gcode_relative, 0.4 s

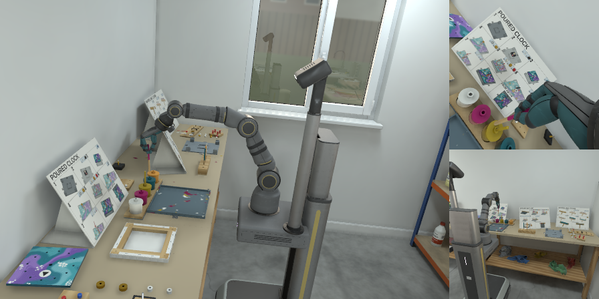R 590 89 1066, -1 -1 -100, 99 14 -1, 0, tips 13 32 104, 18 40 105, 3 44 106. Base. Camera 225 1513 1625, 3 -94 -34, -99 -6 9

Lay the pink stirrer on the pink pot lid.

G91 G1 X13.1 Y25.1 Z-48.9 A0.2 B0.0 C2.8 S0.1
